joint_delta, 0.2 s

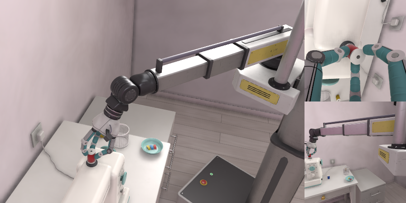R joints -75 162 208 0 -61 59, 284 899 1094, 12 47 -88, 95 22 24, 26, tips 0 -19 146, 21 12 146, -16 9 146. Torso joints 830. Camera -318 1401 1893, 48 -65 -59, -76 -64 8

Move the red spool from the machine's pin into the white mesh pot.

R500500500500500500485t500507497i489494495m510494495 T528
